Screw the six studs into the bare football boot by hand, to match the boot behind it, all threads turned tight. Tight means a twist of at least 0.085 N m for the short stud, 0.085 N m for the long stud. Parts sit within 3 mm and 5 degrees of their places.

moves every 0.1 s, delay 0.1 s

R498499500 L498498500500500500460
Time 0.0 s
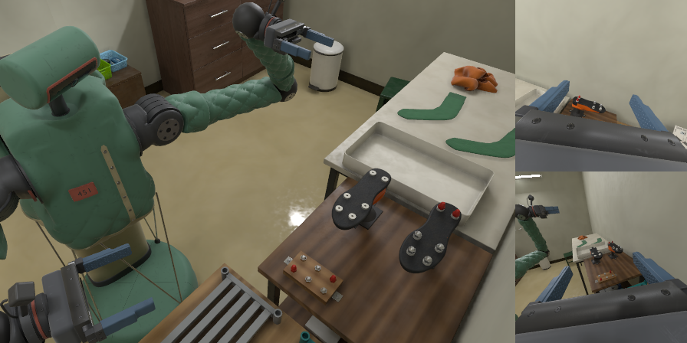C544 R454625323585507553553491416110e338724276 L537593456581507442443488419110e521684565

L499499497499501500460
L501500491498502500460
L504502481497504500460
L507503469495506499460
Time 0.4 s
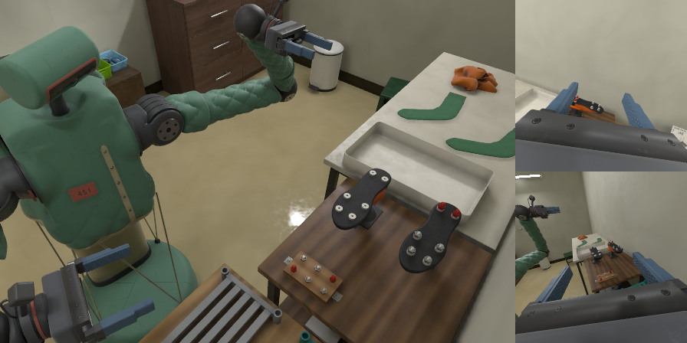C544 R454625323585507553553491416110e338724276 L538594453580506440441487420070e521684564

L509506458492508498465
L509509448490510496500
L507511444488511494500
L505514442487512492500
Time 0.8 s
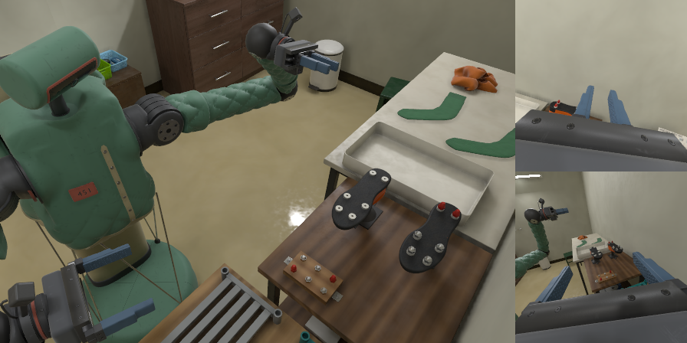C544 R454625323585507553553491416110e338724276 L543597435572496431432480430027e522683564

L502516444488513490500
L499518445489515488500
L496520448491517487500e503489499
L494521451493519486500e505488496
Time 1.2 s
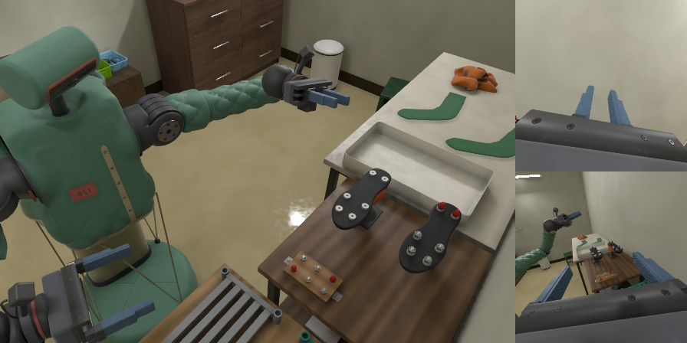C544 R454625323585507553553491416110e338724276 L545604414559477423419480444027e523681564

L492521458497519487500e507490494
L493518468500518489500e506490494
L494515476502516490500e505488495
L494514479504516491500e506488494
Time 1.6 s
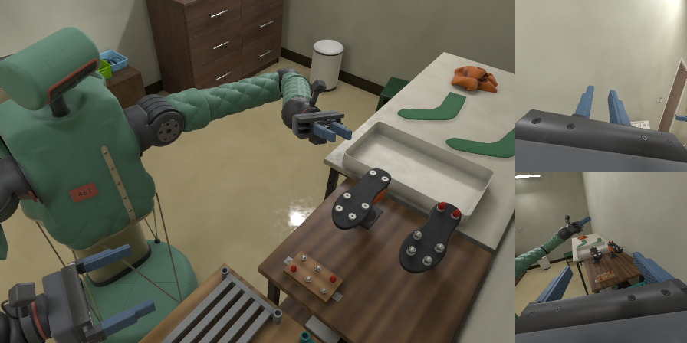C544 R454625322585507553553492416110e338724276 L543613395529464411405494471027e525677562

L494514483505516491500e506494493
L495513488505515492500e506504491
L495513490505515492500
L494515490506516492500
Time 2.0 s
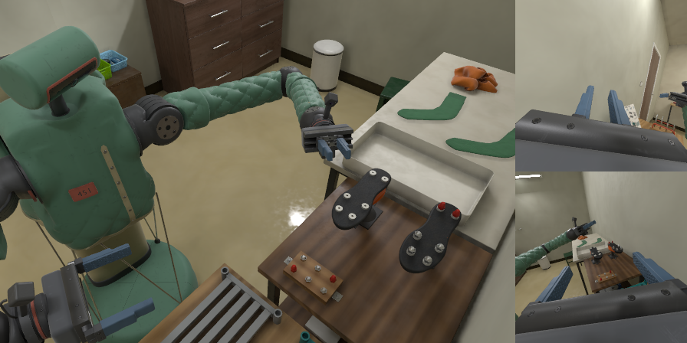C544 R454625323585507553553491416110e338724276 L541620387505468405401508493027e527675560

L493518490508519491500e512519478
L492521491510521489500e514526472
L492526491513520488500e515526468
L493527493516518488500e514517472
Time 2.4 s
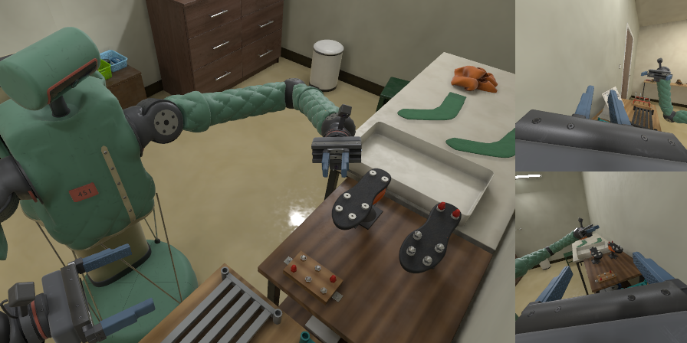C544 R454625323585507553553491416110e338724276 L539629383475481405404520521027e531683552

L493528494518516488500
L493529496520513488500
L495529496522511487500
L496530497524509486500
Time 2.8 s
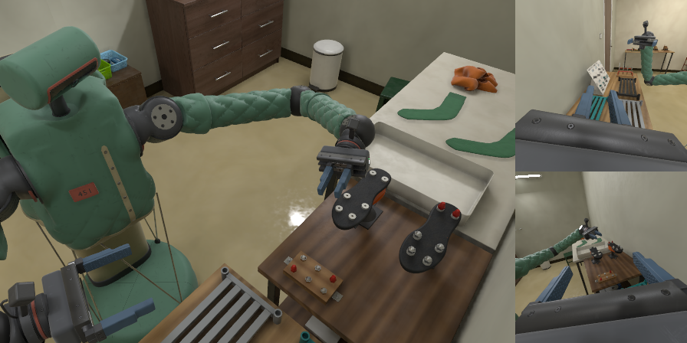C544 R454625323585507553553491416110e338724276 L538640380456508410414526544027e536685543

L497531498526507485500
L497532500528505485500
L498533500530503484500
L499533501531501483500
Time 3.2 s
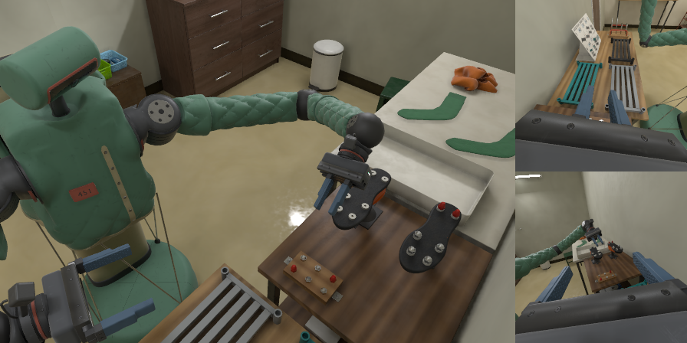C544 R454625323585507553553491416110e338724276 L537655379453552429425520563027e542682532

L500532502531500482500
L500531503530498482500
L501530504529497482500
L501526504527497483500
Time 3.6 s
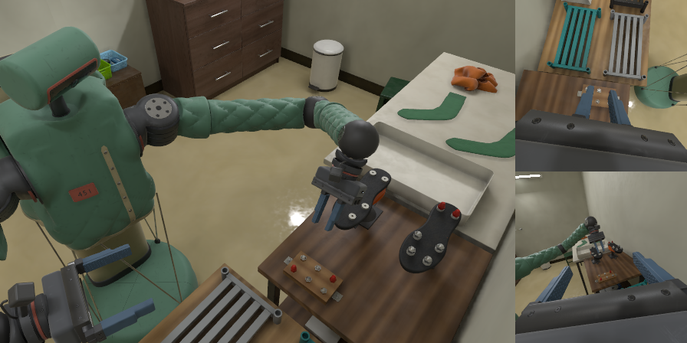C544 R454625322585507553553491416110e338724276 L538669380471586459428509569027e548679516

L501523504524497484500e509491464
L500518504520496486500e507483474
L500513504515497489500e505480483
L500508503511498492500e503484484
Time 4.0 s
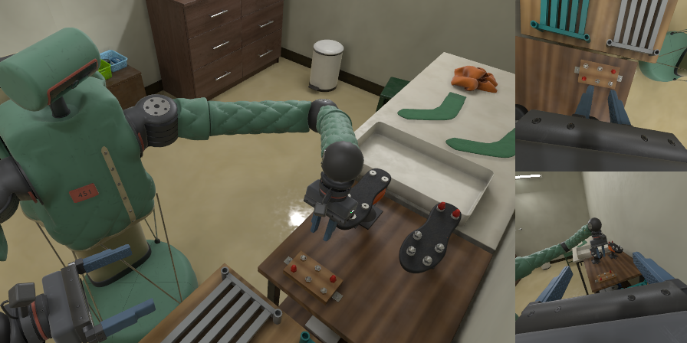C544 R454625322585507553553492416110e338724276 L539679382492599489426502567027e552674504

L500506502508499494500e503490487
L499504501505499496500e502492492
L499503501503499498500e501493493
hold
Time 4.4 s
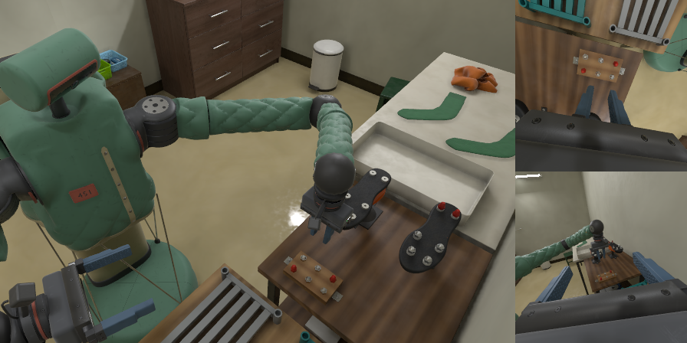C544 R454626323585507553553492416110e338724276 L539682382499600499425500566027e553669501

R498499501
hold
hold
hold
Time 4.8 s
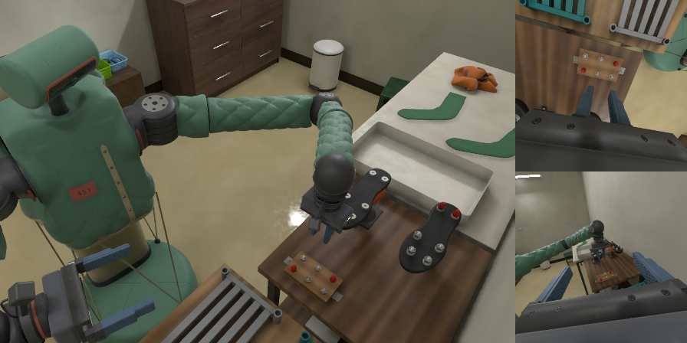C544 R454625323585507553553491416110e337723276 L539682382500600500424500565027e553666501

hold
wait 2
L498497500
L497497500
L497497500
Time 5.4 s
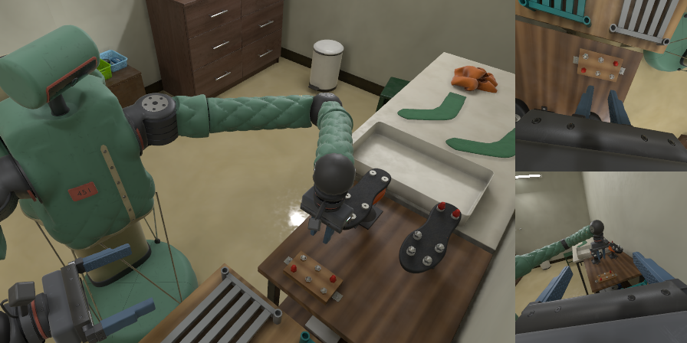C544 R454625323585507553553491416110e337723276 L539681382500600500424500565027e553666501

hold
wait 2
Re502503500 L492505500500502499500e500496498
L485514501500506499500e500493501
L477527502500513500500e500502503
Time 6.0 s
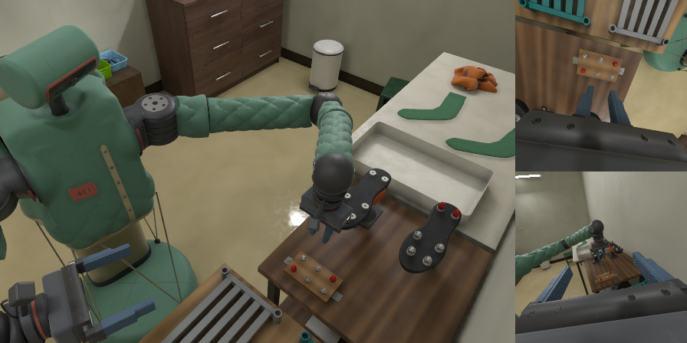C544 R454625323585507553553491416110e337723276 L539681382500600500424500565027e553666501

Re503503502 L473537502500519500500e500512500
L475548501500522500500e499519498
L481550500500522500500
L488547502500515500500
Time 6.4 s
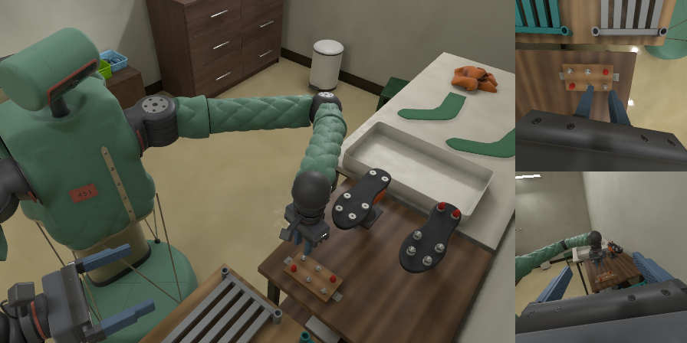C544 R454625322585507553553491416110e338723276 L528697382501600500443501582027e553668503

L495532500500507500500
L498519500
L498511500
L498505500
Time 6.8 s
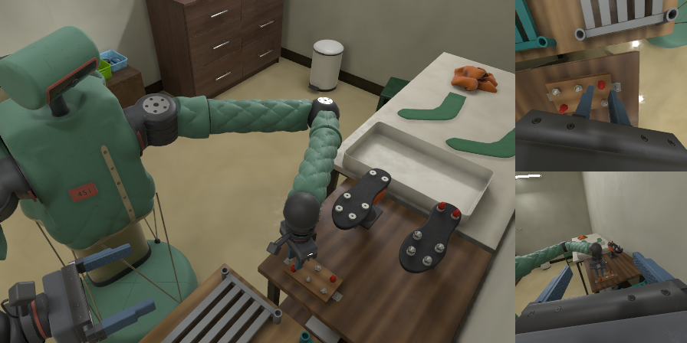C544 R454625323585507553553491416110e338724276 L526713383500600500455500589027e552674505

L499502500
hold
L499499500
L499499500
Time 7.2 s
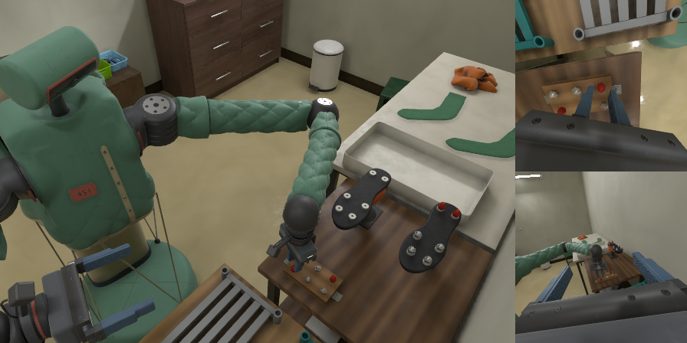C544 R454625323585507553553491416110e338724276 L526715383500600500455500589027e552675505

hold
hold
hold
L499504500
L499511500
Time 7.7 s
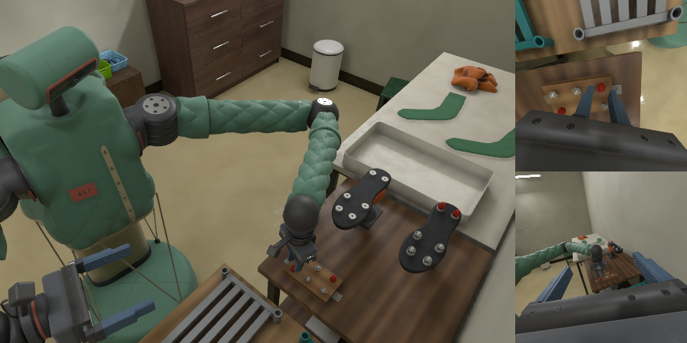C544 R454625323585507553553491416110e338724276 L526715383500600500455500589027e552675505

L499513501
L498510501
L498506500
L498503500
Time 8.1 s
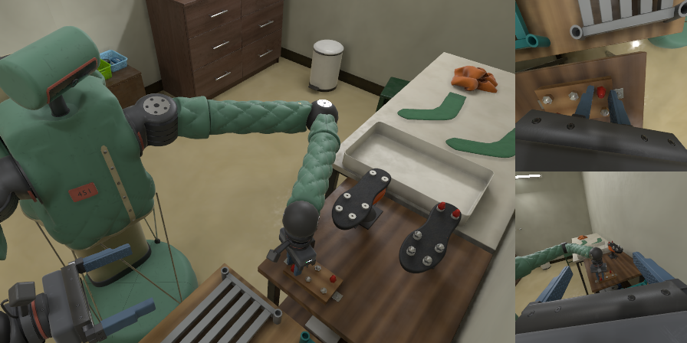C544 R454625323585507553553491416110e338724276 L526720383500600500455500589027e551677506

L499501500
hold
hold
L499498500500500500479
hold
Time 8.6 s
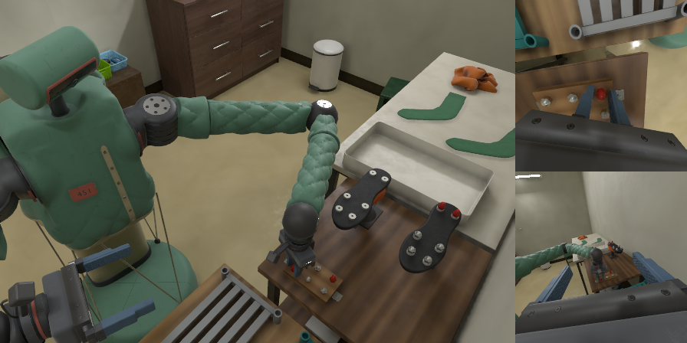C544 R454625323585507553553491416110e338724276 L526721383500600500455500589027e551677506

hold
hold
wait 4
L499492500
L499484500
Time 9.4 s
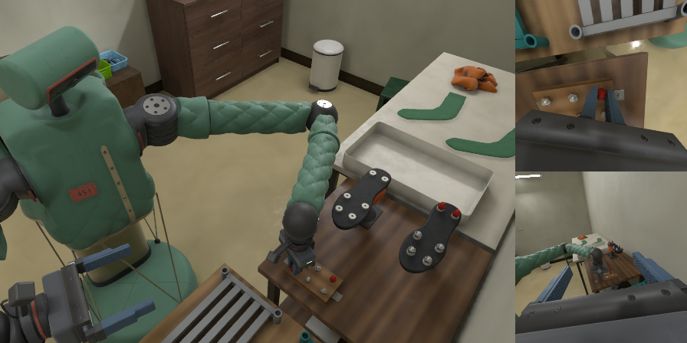C544 R454625323585507553553491416110e338724276 L526721383500600500455500589015e551677506

L498471500
L498459500500497500500e503486492
L499446501500485500500e503481489
L500438501500471500500e503478488
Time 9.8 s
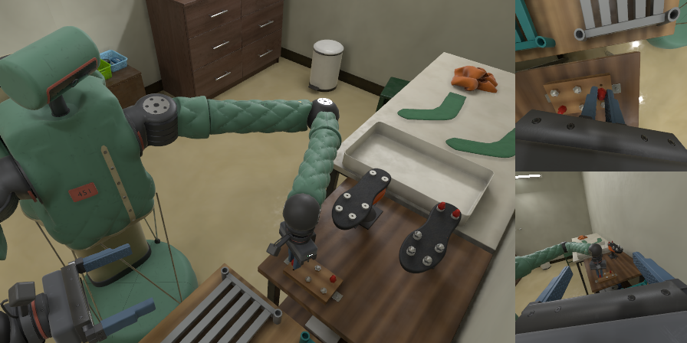C544 R454625323585507553553491416110e338724276 L526711383500600500454500589015e552673505

L502440504500457500500
L506445508500446500500
L512453514500441500500
Re502502500 L518457519500440500500e498484512
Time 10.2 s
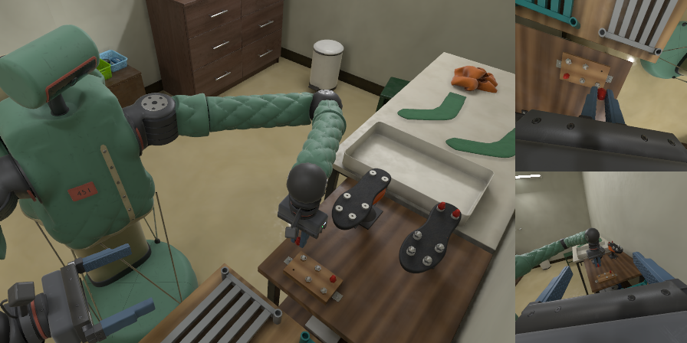C544 R454625323585507553553491416110e338723276 L526690384500600500420500559015e553665503

L524467525500441500500e496487521
L528474530500441500500e494492526
L531484533500441500500e492495530
L532491534500442500500e491499531
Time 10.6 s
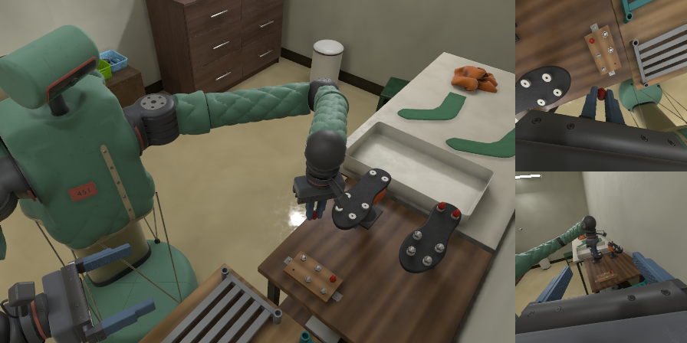C544 R454625323585507553553491416110e337723276 L537673394500600500406500467015e550659513

L534495535500440500500e490500530
L534497534500440500500e490500529
L533498535501441500500e489499529
L533498535501441500500
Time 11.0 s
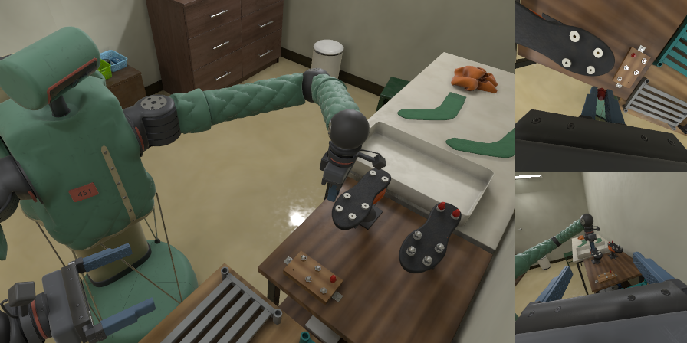C544 R454625323585507553553491416110e338723276 L551671409500600500462500407015e545658528

L533499535500441500500
L534499535500440499500
L533499535500442499500
L533499534500443500500
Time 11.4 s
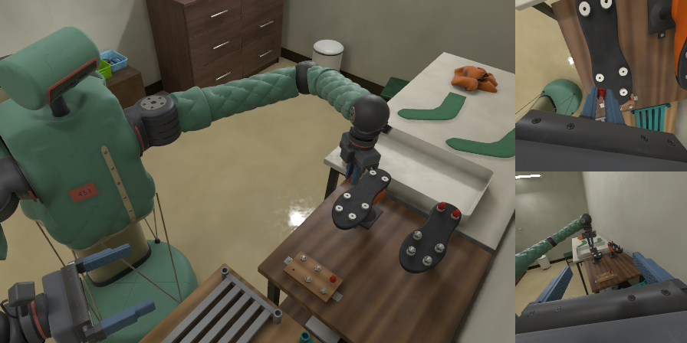C544 R454625323585507553553491416110e338724276 L565671424500600500545500411015e540658540

L535499536500443500500
L535501536501449500500
L531502533501463500500
L523503525500480499500
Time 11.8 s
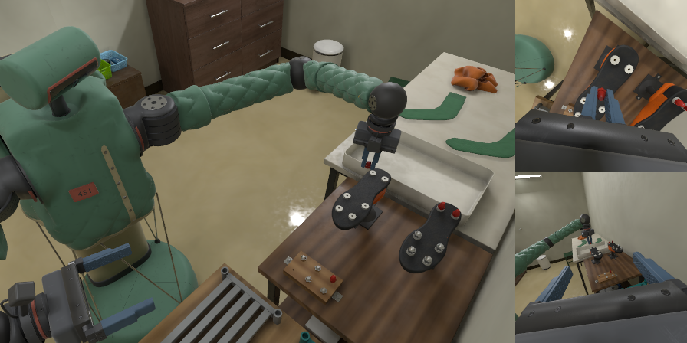C544 R454625323585507553553491416110e338724276 L580672439500600500595500470015e535659549

L514503517500491499500
L507503509
L503502503
L500502501
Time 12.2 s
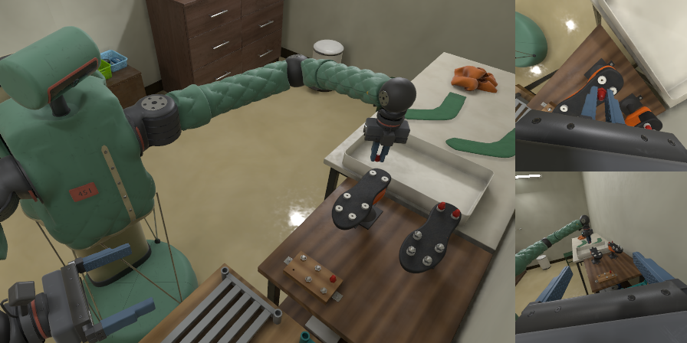C544 R454625323585507553553491416110e337724276 L587674447500600500599500489015e532659553

hold
hold
L498498500
hold
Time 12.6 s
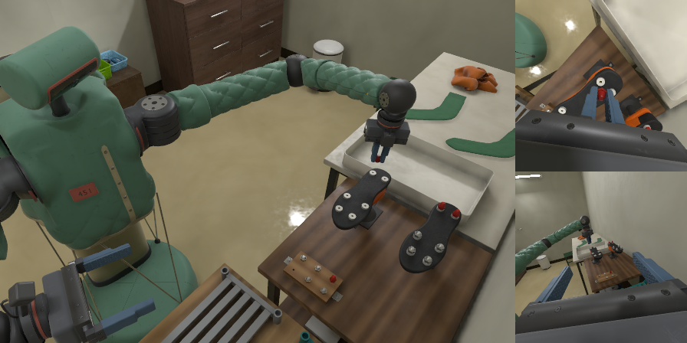C544 R454625323585507553553491416110e338724276 L588675447500600500599500488015e532659553

hold
L499504500
L498509500
L498510500
L498506500
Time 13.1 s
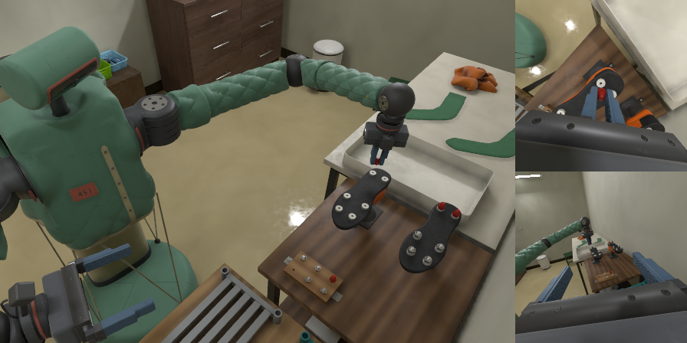C544 R454625323585507553553491416110e338724276 L587678447500600500599500488015e532660554

L498503500
L498501500
L498500500
hold
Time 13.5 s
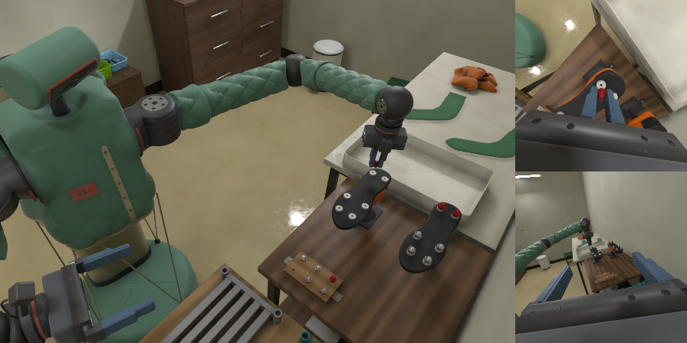C544 R454625323585507553553491416110e338724276 L587680447500600500599500488015e531660555

L499499500
hold
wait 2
L498503500
L498508500
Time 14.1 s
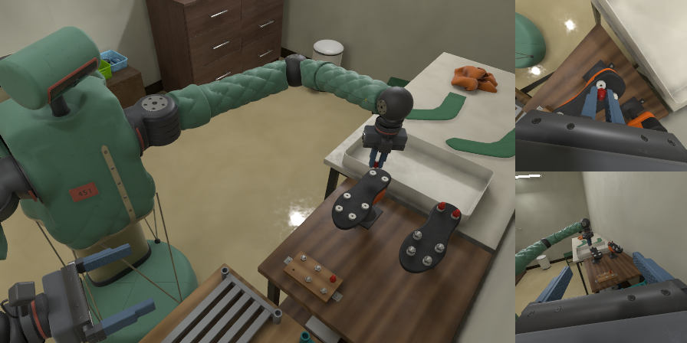C544 R454625323585507553553491416110e338724276 L587681447500600500599500488015e531660555

L499510500
L499508500
L499506500
L499505500
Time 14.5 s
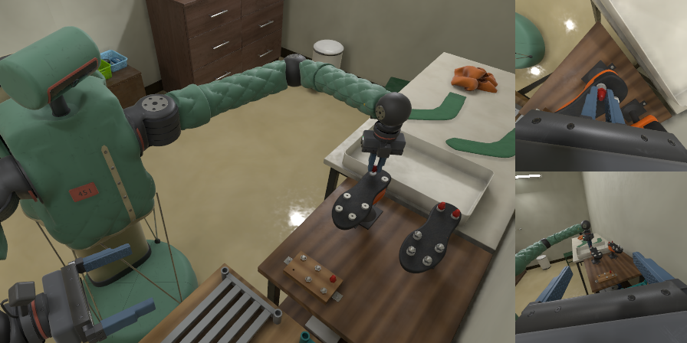C544 R454625323585507553553491416110e338724276 L587685447500600500599500488015e531660555

L499503500
L498501500
L499500500500505500500
L499500500500512500500
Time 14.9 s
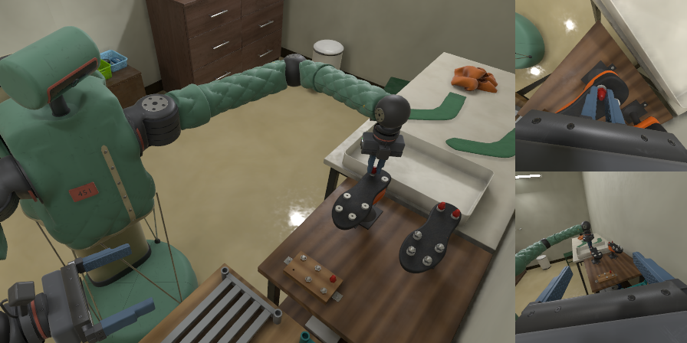C544 R454625323585507553553491416110e338724276 L587686447500600500599500488015e530661556

L499500500500524500500
L499500500500535500500
L499500500500545500500
L499500500500553500500
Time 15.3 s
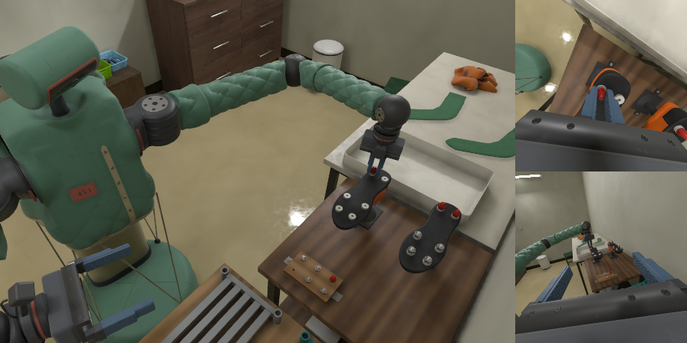C544 R454625323585507553553491416110e338724276 L587686447500600500587500451015e530661556

L499500500500556499500
L499500500500558499500
L499500501500557500500e502499496
L499500500500558500500
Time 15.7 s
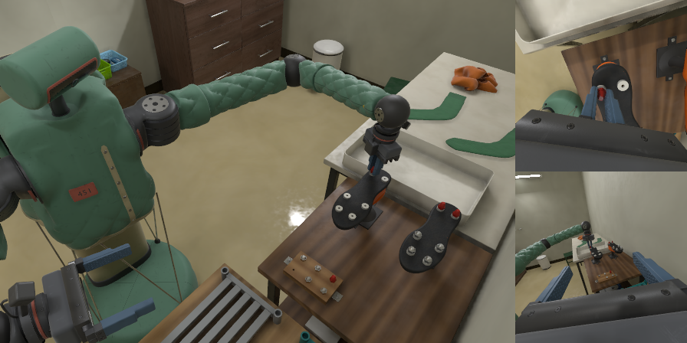C544 R454625323585507553553491416110e338724276 L587686447500600500536500407015e530661556

L499500500500557500500
L500500500500558500500
L500500500500557500500
L500500500500558499500
